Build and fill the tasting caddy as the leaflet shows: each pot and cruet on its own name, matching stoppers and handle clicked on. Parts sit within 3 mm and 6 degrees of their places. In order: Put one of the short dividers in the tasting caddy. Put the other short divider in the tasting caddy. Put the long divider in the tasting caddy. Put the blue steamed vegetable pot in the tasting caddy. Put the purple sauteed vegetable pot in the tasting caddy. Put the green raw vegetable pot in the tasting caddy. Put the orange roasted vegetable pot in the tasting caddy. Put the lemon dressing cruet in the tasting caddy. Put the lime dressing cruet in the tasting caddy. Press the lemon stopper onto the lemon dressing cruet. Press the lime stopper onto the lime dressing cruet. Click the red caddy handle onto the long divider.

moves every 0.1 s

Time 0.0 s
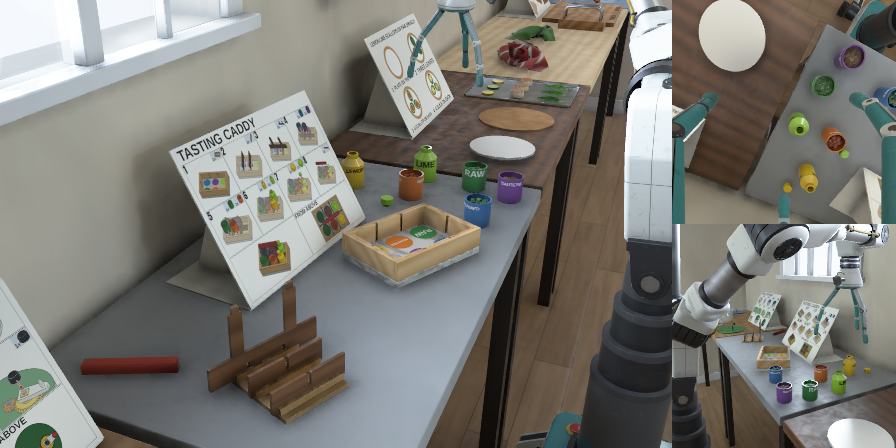C526 R567608675500600500453500412175t500404700i583548700m417548700e656539678

R501499498
R501497498t500506500i495497500m505497500
R501495498t500512500i490494500m510494500
R500494499t500512500i490494500m510494500
Rt500511500i491495500m509495500
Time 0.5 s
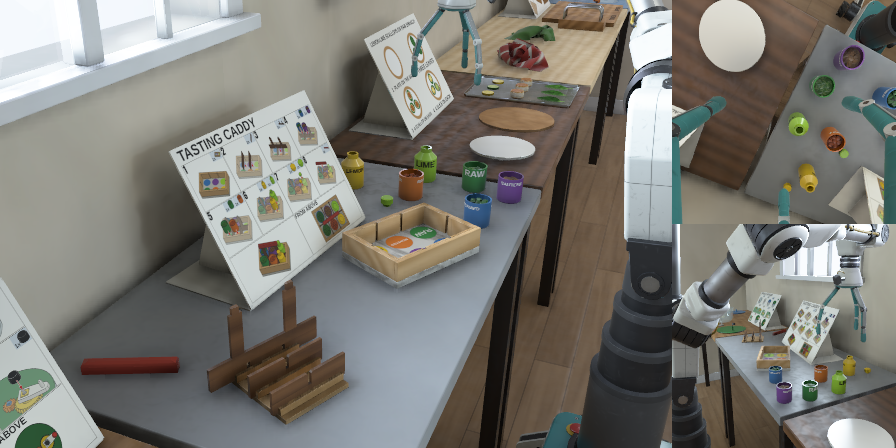C526 R567608675500600500453500412157t500416700i573542700m427542700e656538678

Rt500511500i490495500m510495500
Rt500511500i491495500m509495500
R501498498t500511500i491495500m509495500
Rt500511500i491494500m509494500
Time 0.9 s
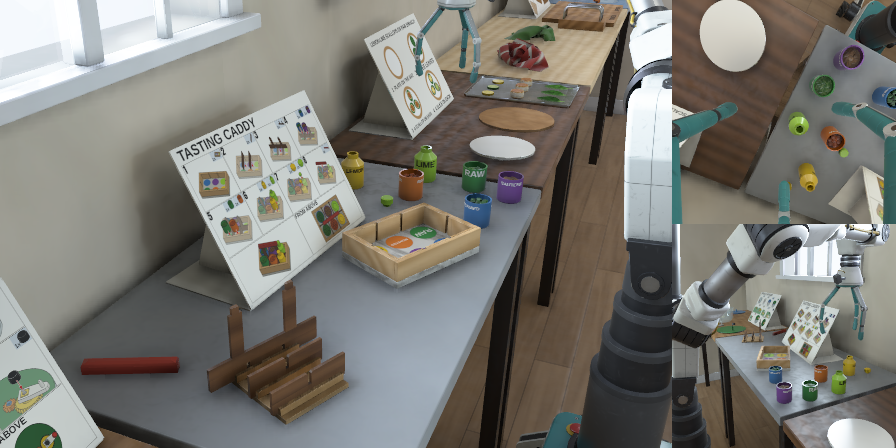C526 R566607675500600500453500412130t500430700i562536700m438536700e656538678

Rt500511500i491494500m509494500
Rt500511500i490494500m510494500
Rt500511500i490495500m510495500
R501498497t500511500i490495500m510495500
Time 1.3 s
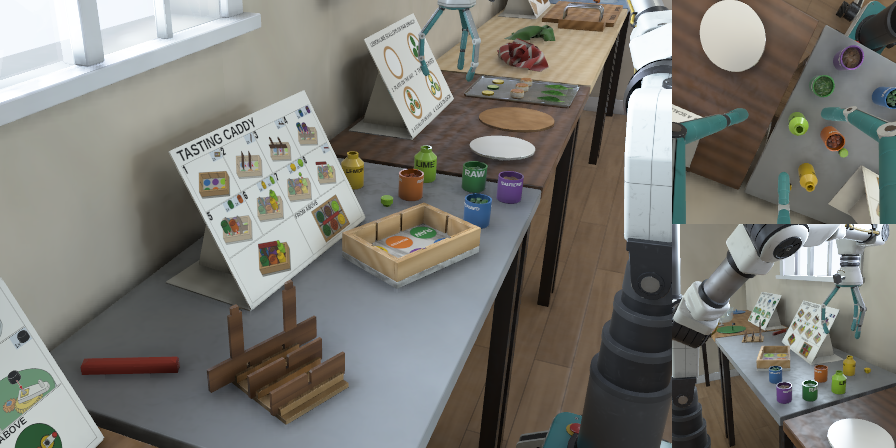C526 R567607675500600500453500412100t500445700i549528700m451528700e656538678

Rt500512500i490494500m510494500
Rt500512500i490494500m510494500
Rt500512500i490494500m510494500
R500498498t500512500i489494500m511494500
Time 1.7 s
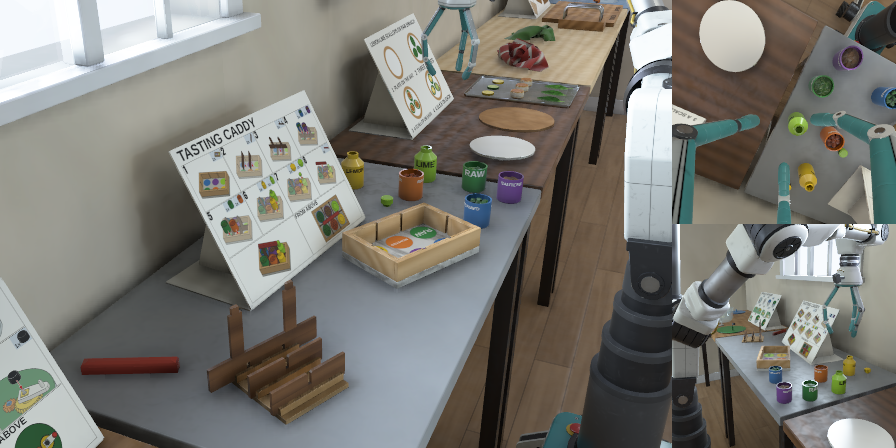C526 R567607675500600500453500412070t500461700i537521700m463521700e656538678

Rt500512500i489494500m511494500
Rt500513500i489494500m511494500
Rt500512500i489494500m511494500
R501495498t500506500i491494500m509494500e502492496
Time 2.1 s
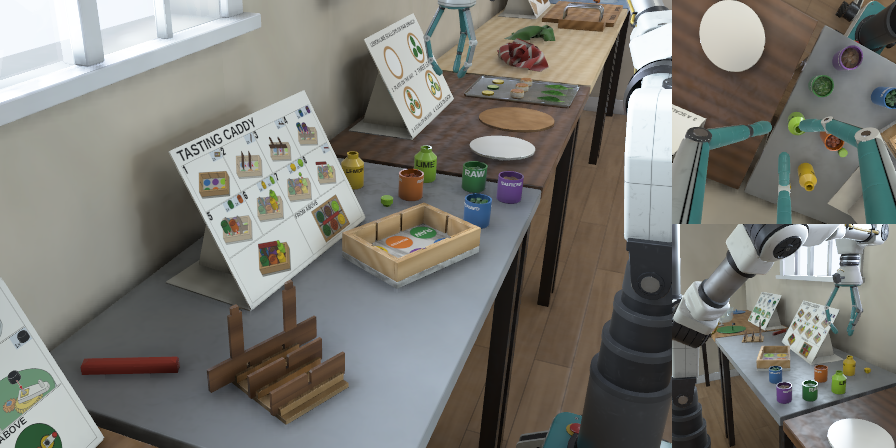C526 R567607675500600500453500412038t500477700i523513700m477513700e656538677

R502488498t500503500i495497500m505497500e503476487
R502478497t500504499i497498499m503498499e504459479
R502469497501500501500t500501500i499499500m501499500e503449475
R501463497e501445473
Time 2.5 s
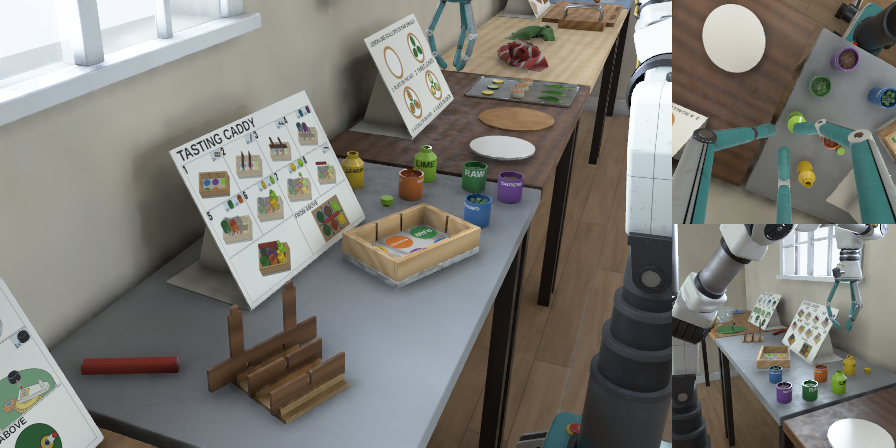C526 R567602674500600500453500412025t500482699i517510699m483510699e657528672

R500464499e500450477
R500468499e498456482
R500470499e498460485
R500471499e497462487
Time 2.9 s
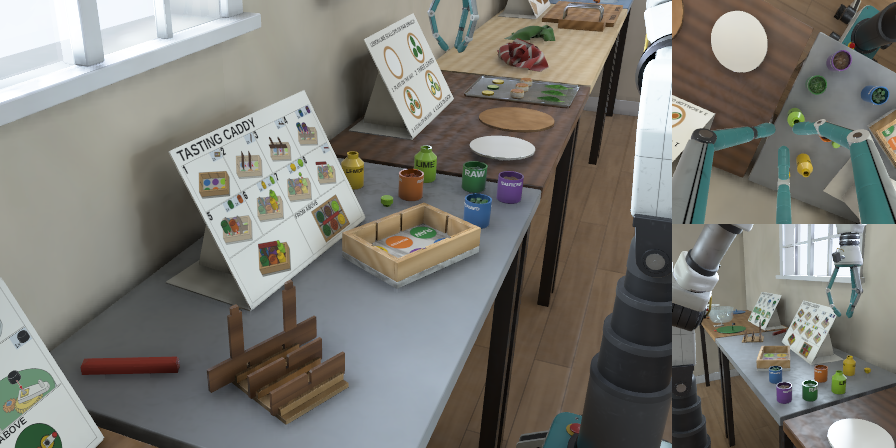C526 R567591674500600500453500412026t500481700i517509700m483509700e657512665

R500471499500500500500e497463487
R500472499e497465489
R500473499e497468493
R500475499e497472498
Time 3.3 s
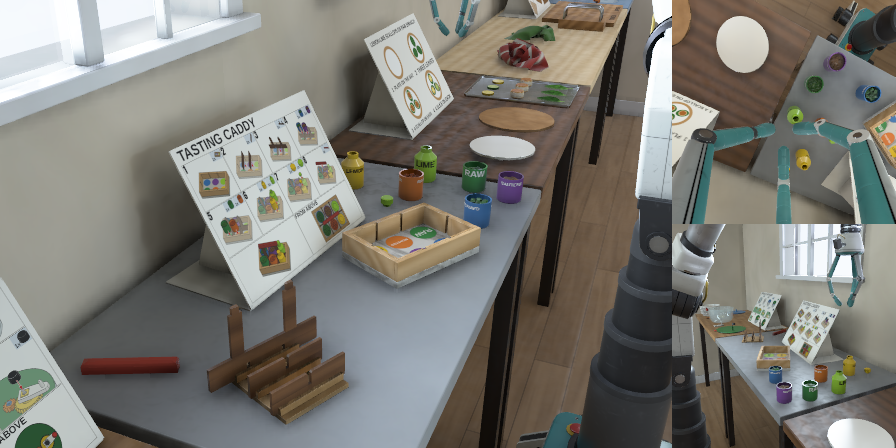C526 R567583674500600500453500412026t500481700i517509700m483509700e656500660

R500480499e498477502
Re498486504
hold
hold
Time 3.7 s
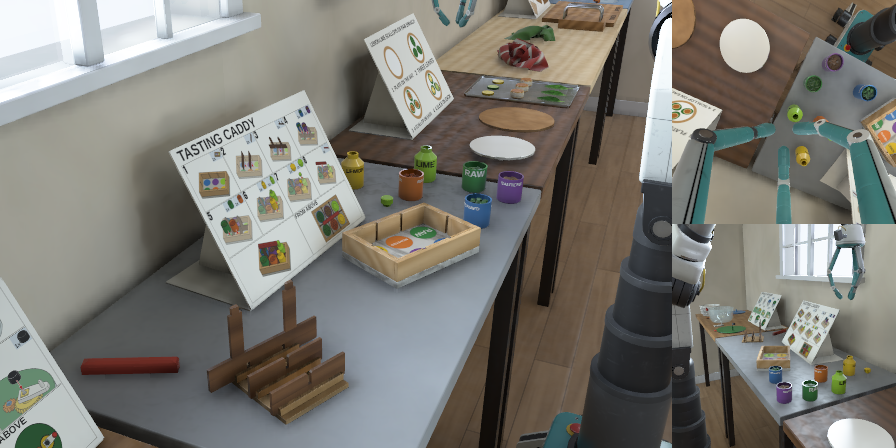C526 R567578675500600500453500412026t500481700i517509700m483509700e655494660

hold
hold
B501503503
B503513511
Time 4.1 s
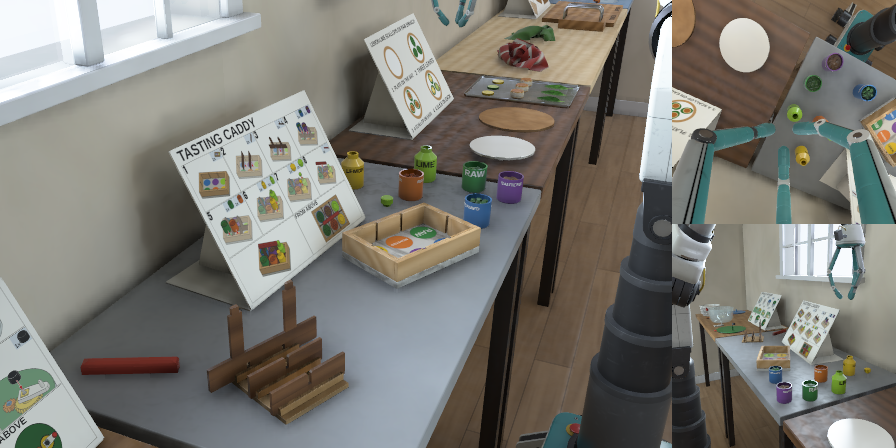C526 R566578674499600500453500412026t500481700i517509700m483509700e655494660

B505527523
B507541536
R494497489501500499500 B509553546
B510561553
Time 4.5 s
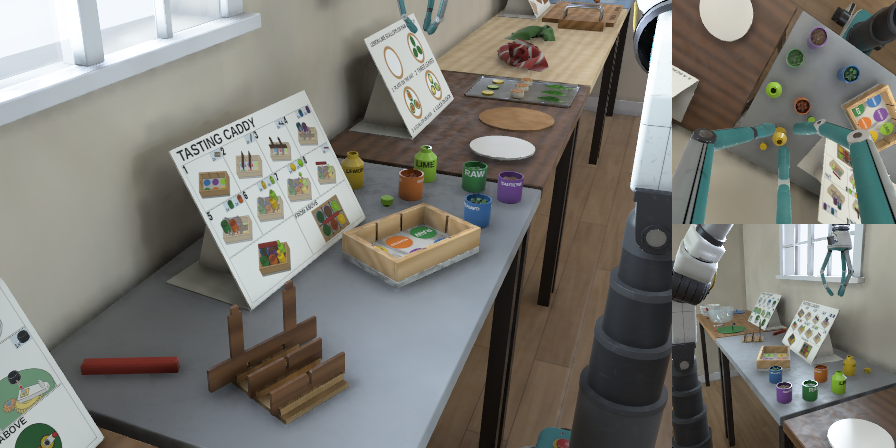C526 R542578650500600500463499407026t500481700i517509700m483509700e634493647

B511564556
B510563557
B510558553
B509550547
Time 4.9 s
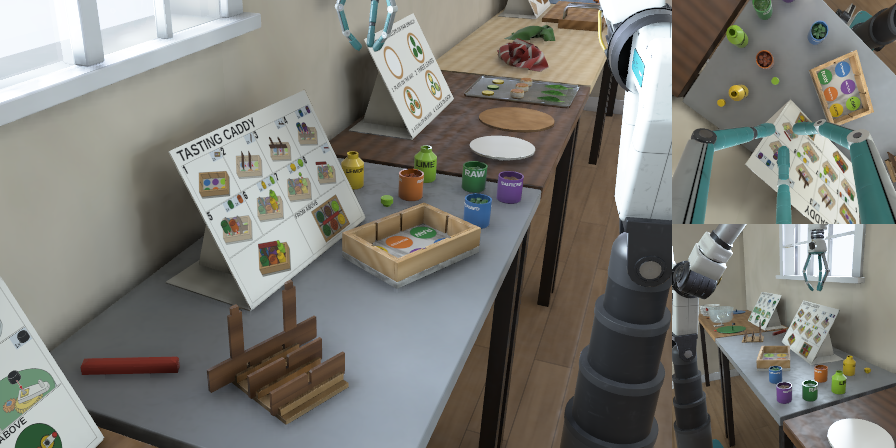C526 R512578609500600501478501403026t500481700i517509700m483509700e604493623

B507540538
R504500507 B505528526
B503514513
hold
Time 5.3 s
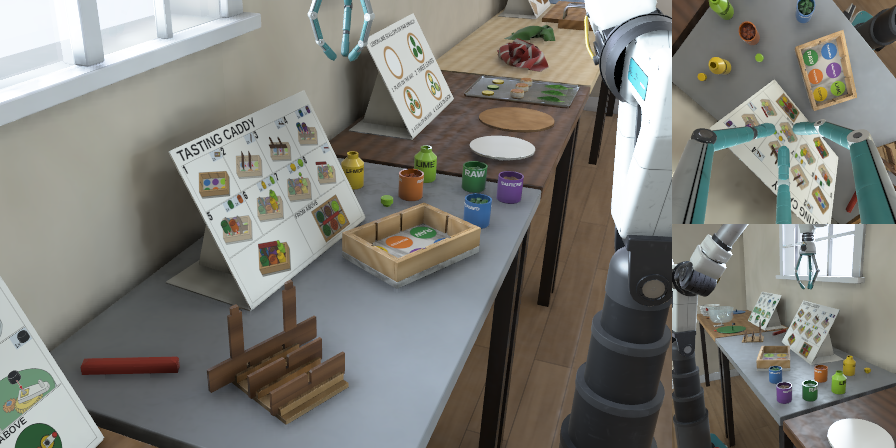C526 R502577593500600501484501401026t500481700i517509700m483509700e591494611

hold
hold
hold
hold
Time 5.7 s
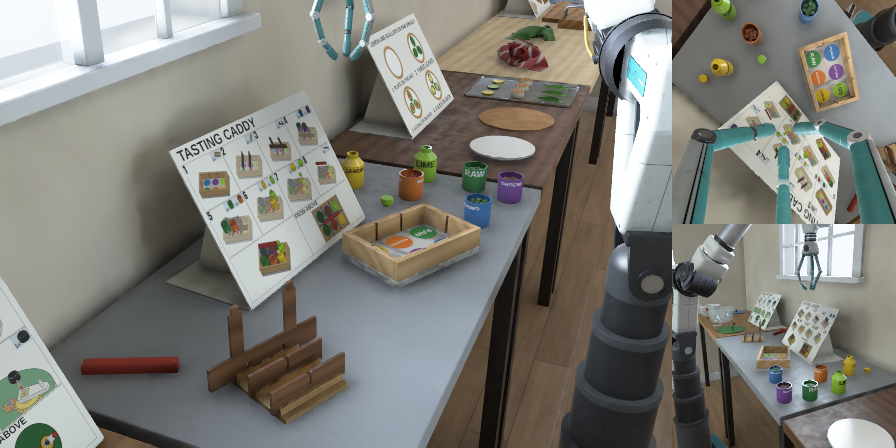C526 R503578596500600499484499401026t500481700i517509700m483509700e591494611

hold
hold
hold
hold
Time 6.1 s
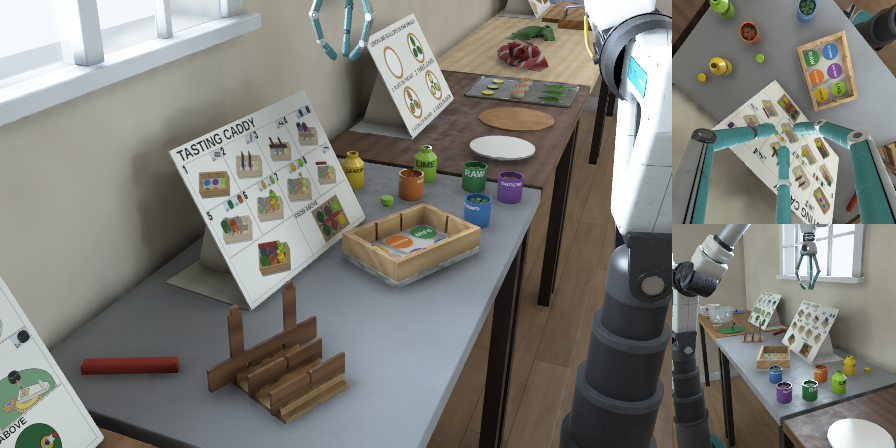C526 R503578594500600500484500401026t500481700i517509700m483509700e591494610

hold
hold
R502498500
R504496502
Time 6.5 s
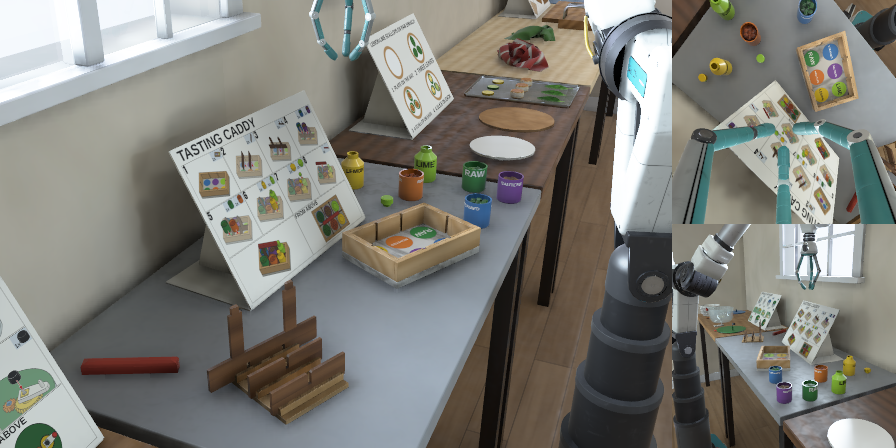C526 R503578595500600500484500401026t500481700i517509700m483509700e591494610

R507494505499501501500
R511492510499502501500
R515490514498503501500
R519488517497503501500
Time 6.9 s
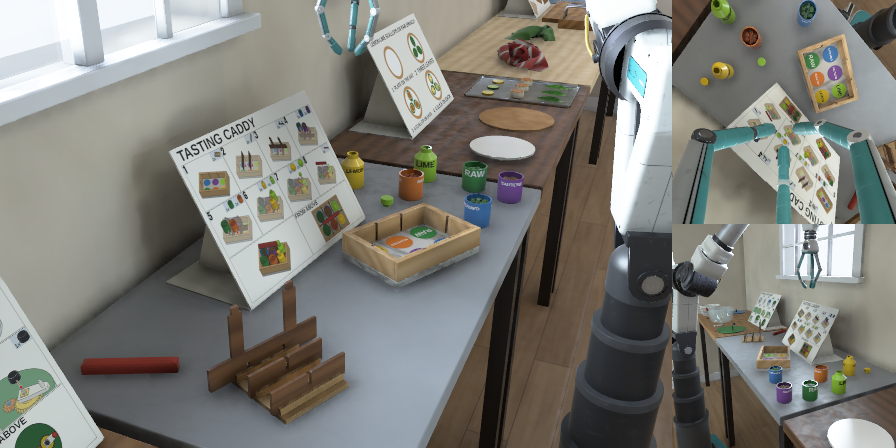C526 R506576598499600498482498402026t500481700i517509700m483509700e594494612

R523487520496504501500
R526486523496504502500
R530486524495504502500
R534487525494504502500e538511521
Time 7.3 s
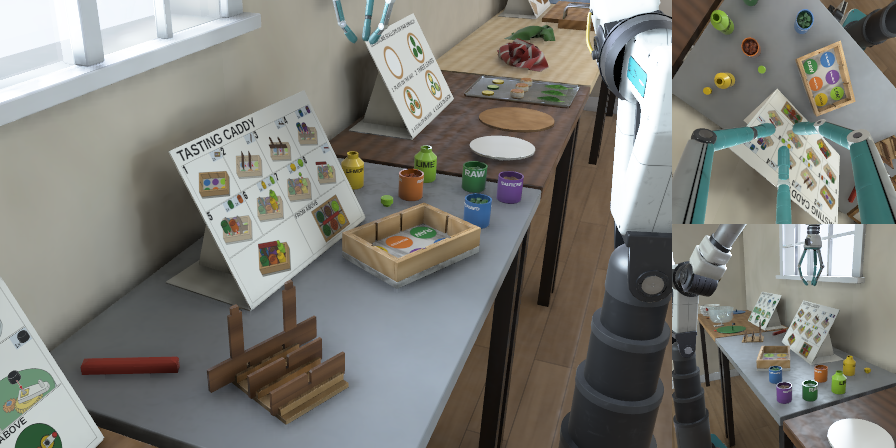C526 R513572605497600494478493403026t500481700i517509700m483509700e604496618

R537489524493504502500
R540491524492503502500
R541493522490503502500
R542497520489502502500
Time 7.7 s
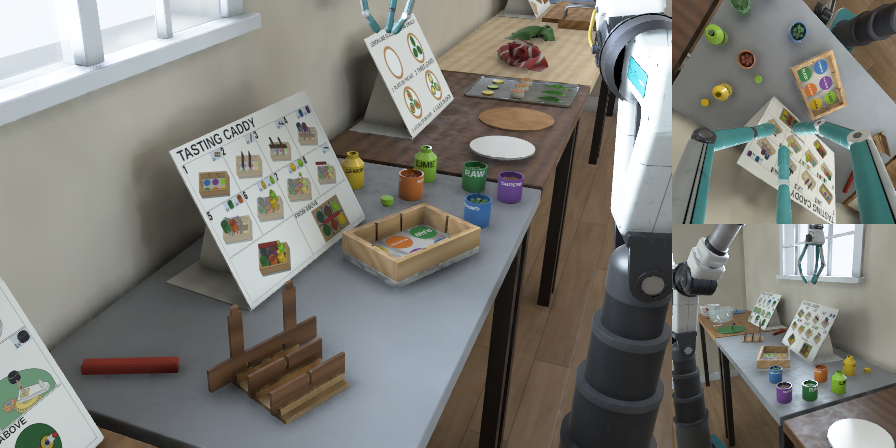C526 R525569613494599484474483405026t500481700i517509700m483509700e618501625

R541501518488502502500
R539506515487502503500
R536511512486502503500
R531516508485503503500
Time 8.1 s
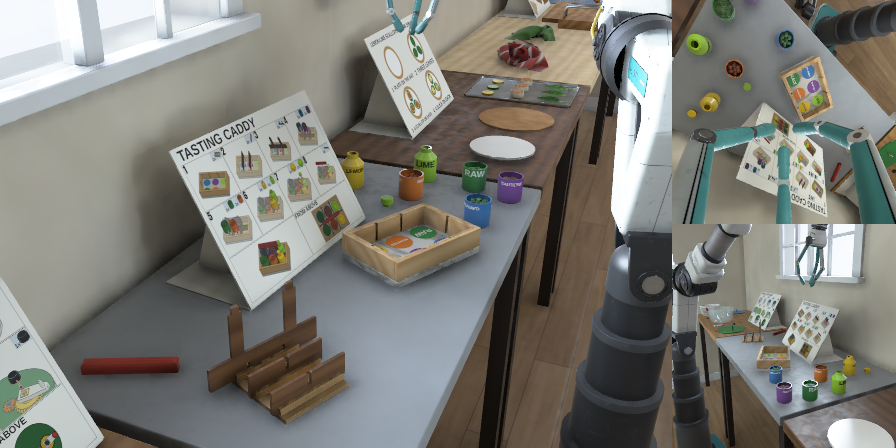C526 R537571617489595471473469409026t500481700i517509700m483509700e632513634

R525520503484502503500
R519523496483501503500e521566528
R513525488483498503500e512571527
R508526480483496503500e503574525
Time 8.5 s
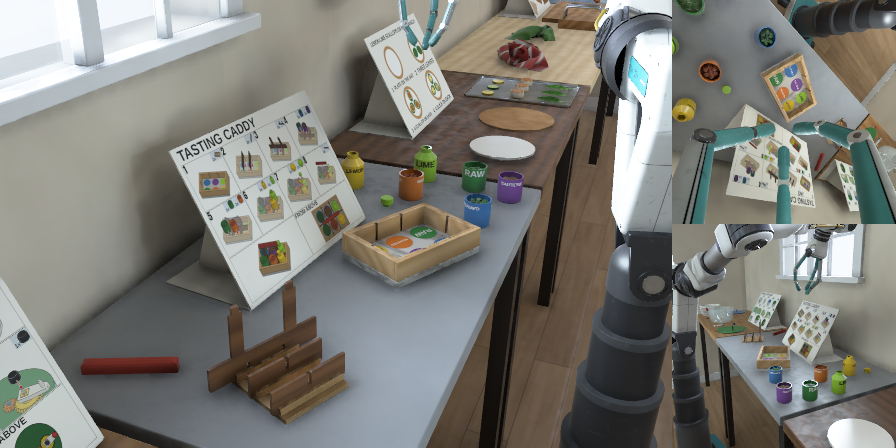C526 R543578615485588454474452416026t500481700i517509700m483509700e640531643

R501526472484493503500e492575522
R494525464484492503500e482573518
R487523456485490502500e470572516
R480520449487490501500e459569512
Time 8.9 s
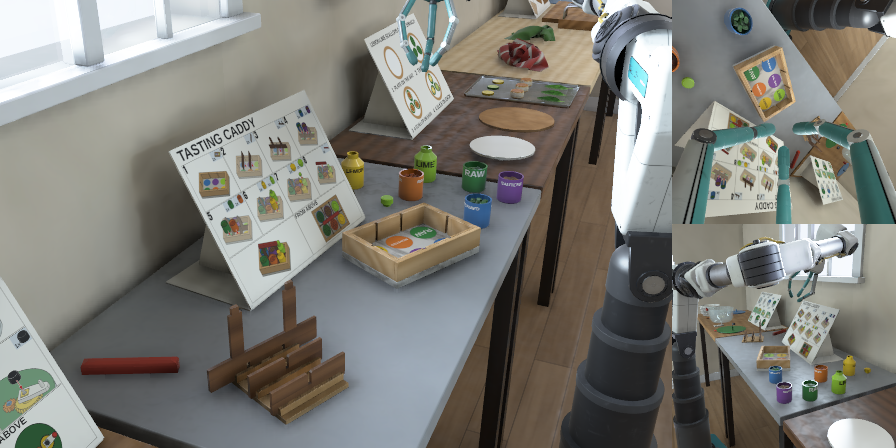C526 R541586604487578439482437424026t500481700i517509700m483509700e636554649

R475516442488489501500e450562507
R473511435491487501500e442551502
R472505429493486501500e436540497
R474499424496484501500e429530492
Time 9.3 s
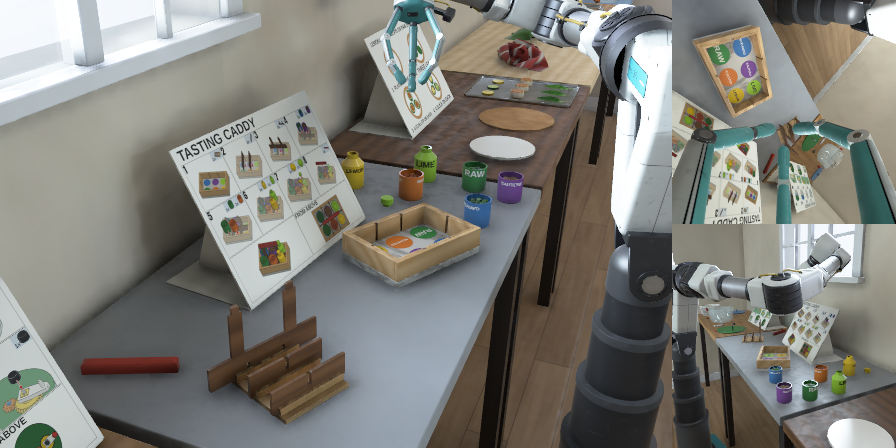C526 R533589584496571430493430429026t500481700i517509700m483509700e619573650

R476494420499483501500e425521487
R481491418502483502500e425510483
R486489418505482502500e425501479
R491487419507483503500e427491475
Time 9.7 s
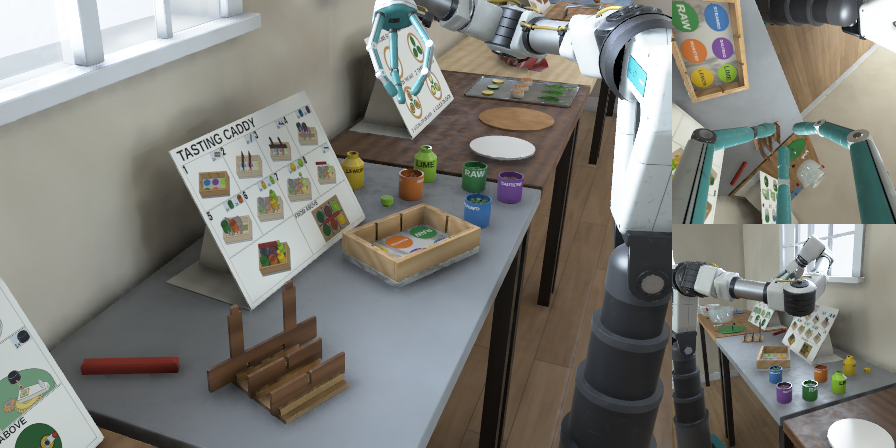C526 R528587559508573432507431428026t500481700i517509700m483509700e593578645

R496486421509483504500e429482471
R501486423512483505500e434474469
R506488428514484505500e437467465
R509489433515485506500e444462464
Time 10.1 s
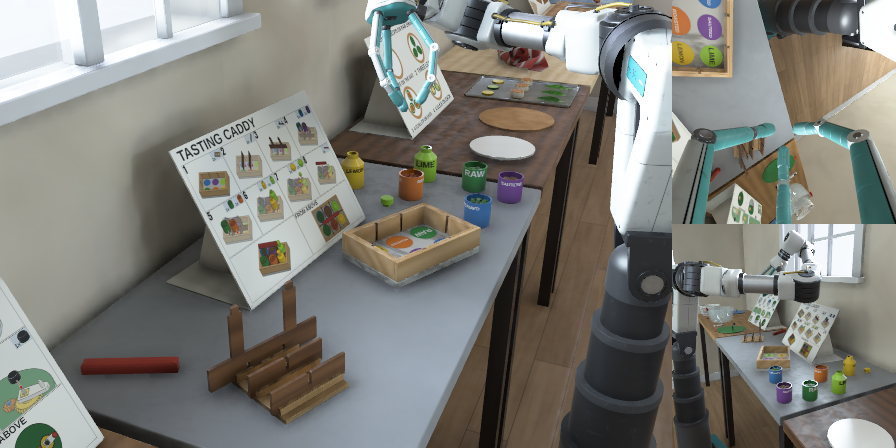C526 R528584537517581444524441422026t500481700i517509700m483509700e570571635

R511492439516487507500e450460462
R513494444517488507500e458455462
R514496450518490508500e463453460
R514498456518491508500e469454461
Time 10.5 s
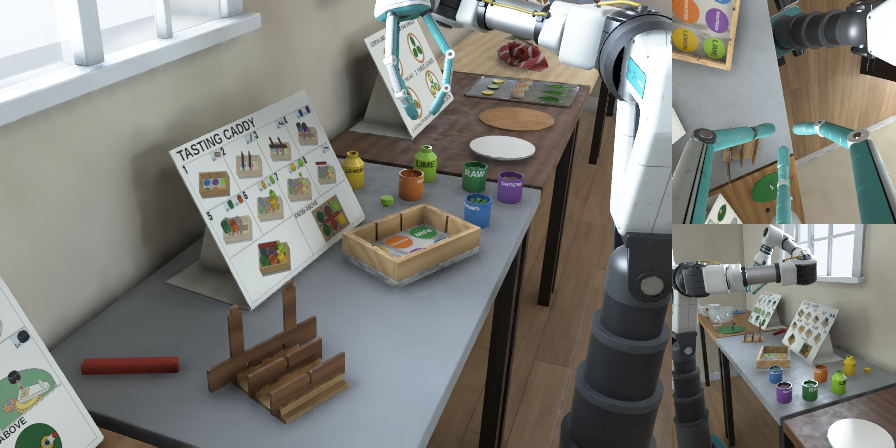C526 R531583521517591462538459417026t500481700i517509700m483509700e555557622

R514500462517492509500e475455461
R513502468517493508500e480458464
R511502473516494508500e485459466
R510503477515495508500e489462468
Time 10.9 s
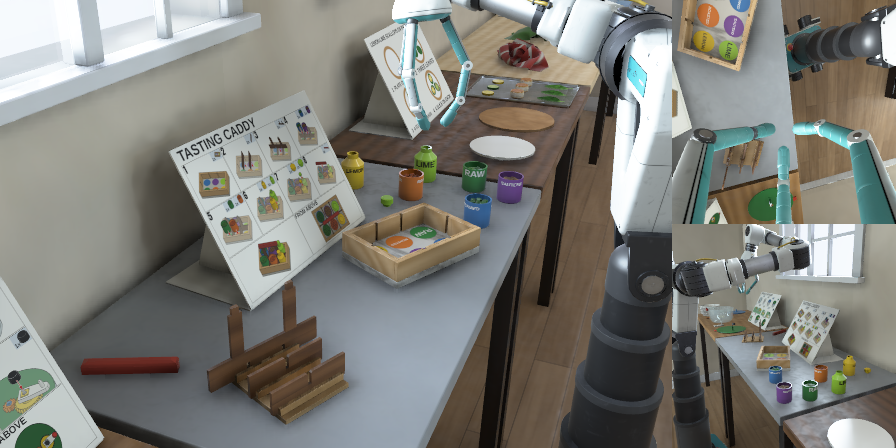C526 R534584513511598481547478415026t500481700i517509700m483509700e547543609

R509503481513496508500e492467470
R508504485512497507500e495471475
R507503488510497506500e497475478
R505503491509498505500e499478482
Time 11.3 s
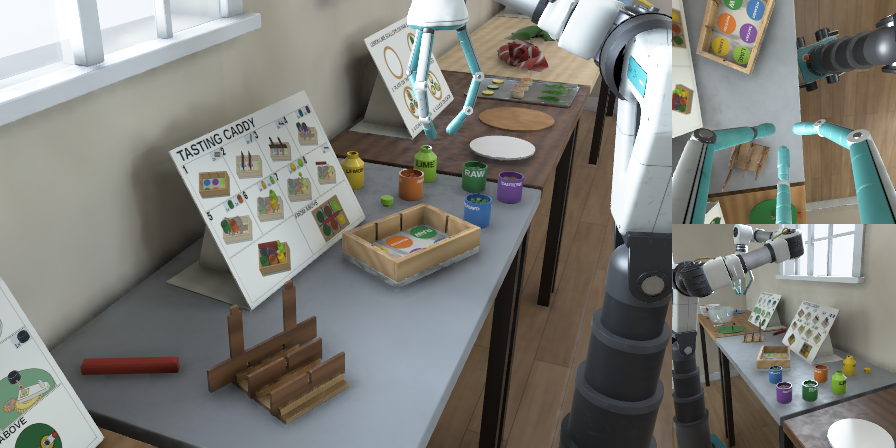C526 R536586509504600494552493415026t500481700i517509700m483509700e544533600

R504502492507499504500
R503501494505499503500
R502500496504499502500
hold
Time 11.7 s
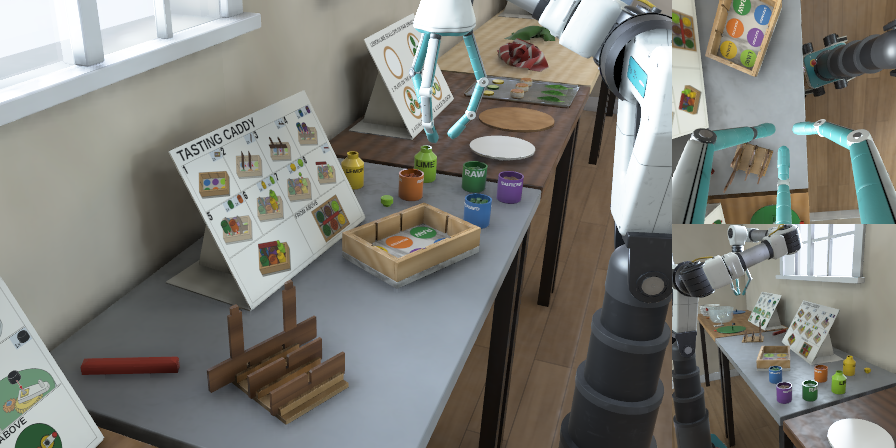C526 R537587508501600500553499415026t500481700i517509700m483509700e544528595

R501499498501500501500
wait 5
R501500498
hold
hold
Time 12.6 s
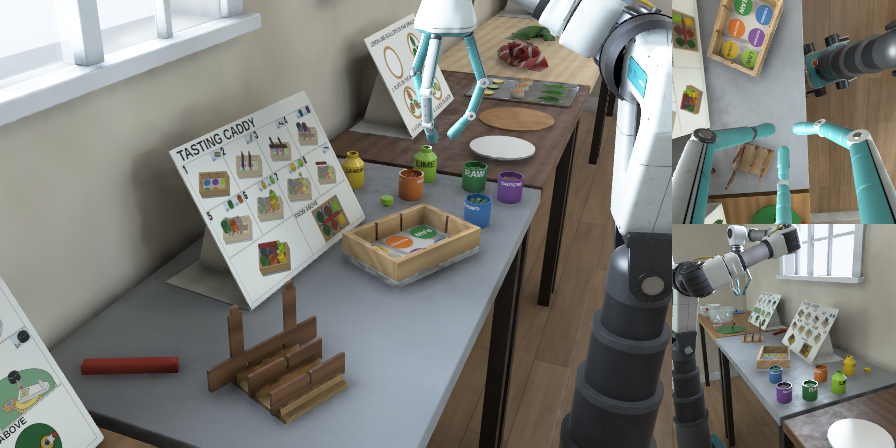C526 R536587508500600500553500415026t500481700i517509700m483509700e544528595

R498503495
R493508490500499500500
R485518482500498500500
R478527474500497500500
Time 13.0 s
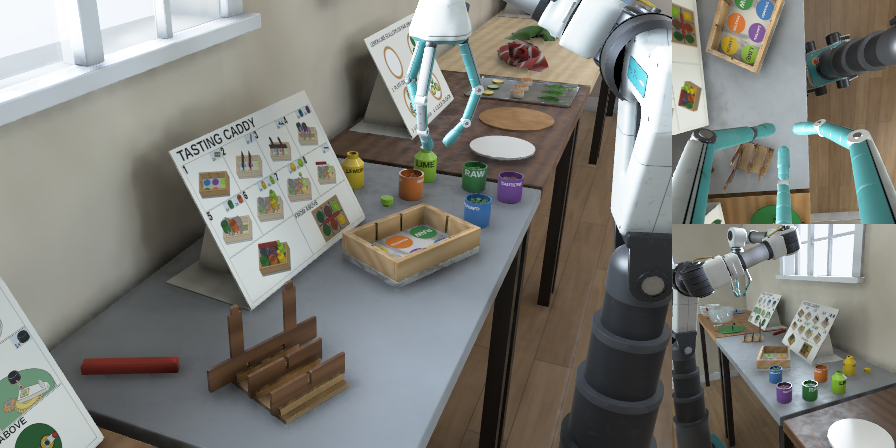C526 R534590505500600500553500415026t500481700i517509700m483509700e542529593

R471537466500496500500
R465543460500496500500
R462548457500496501500
R460550456500496501500
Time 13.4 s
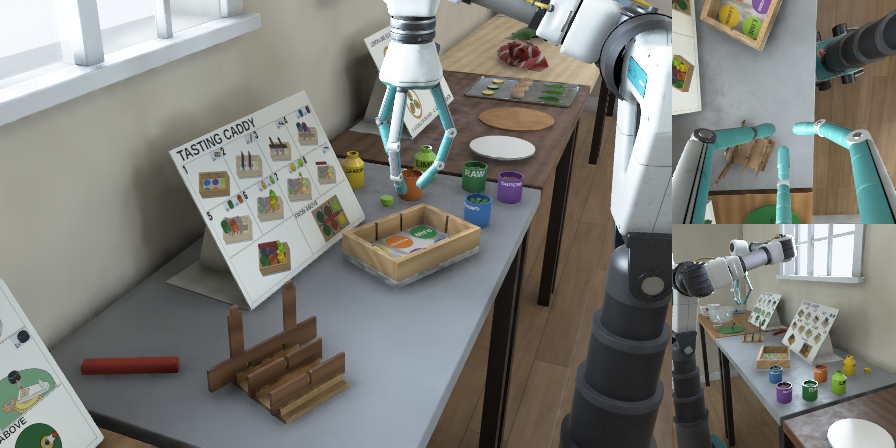C526 R523603493501600500557500418026t500481700i517509700m483509700e535535582

R461551456500495501500
R460550456500495501500
R460551456500495501500
R460551457499496501500
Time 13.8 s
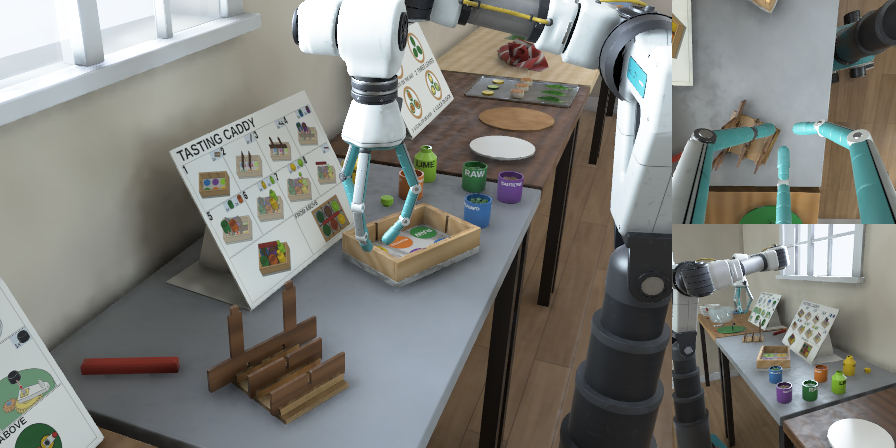C526 R510619480501600501561500421026t500481700i517509700m483509700e529544568

R459551458499496501500
R459551458499496502500
R459550459500495502500
R461549460500495502500
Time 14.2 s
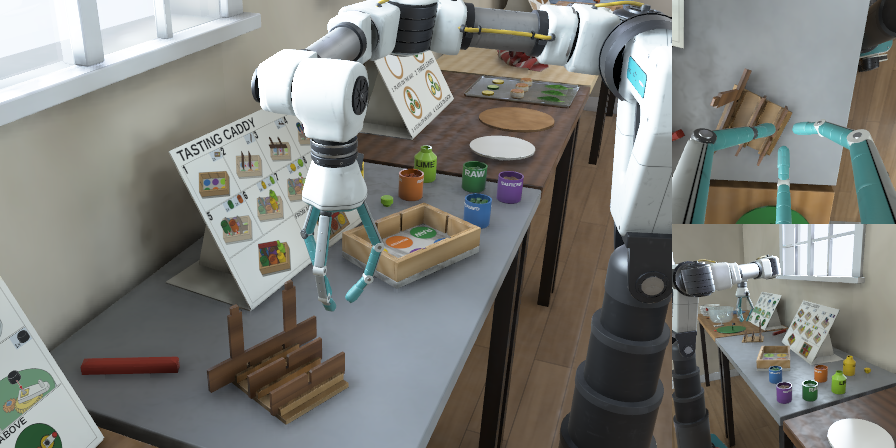C526 R497635467501600501565500424026t500481700i517509700m483509700e527555552

R466544465500496501500
R472537470499497501500
R480528477499498501500
R486520483499498502500
